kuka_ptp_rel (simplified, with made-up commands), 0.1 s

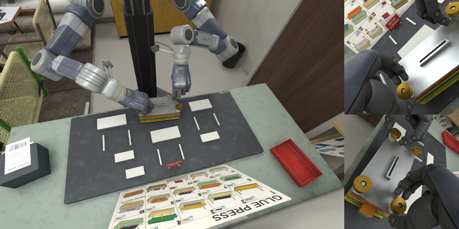R joints 38 66 -69 86 89 -80 -43, 492 -87 107, 0 1 -100, 11 99 1, 31, tips 15 24 125, 24 70 126, 6 70 126, -10 41 66, -22 39 59. L joints 38 58 -78 120 34 -94 53, 439 78 107, 0 0 -100, -98 21 0, 32, tips 15 -23 124, 24 -70 125, 7 -70 125, -10 -40 66, -21 -39 60. Torso joints 543. Base. Camera 870 -79 654, -51 18 -84, 25 97 5

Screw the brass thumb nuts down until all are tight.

R: GRIP(31.1)
L: PTP_REL {A1 2.34, A2 0.15, A3 -0.04, A4 -0.24, A5 3.32, A6 3.92, A7 -6.36}
L: GRIP(31.8)
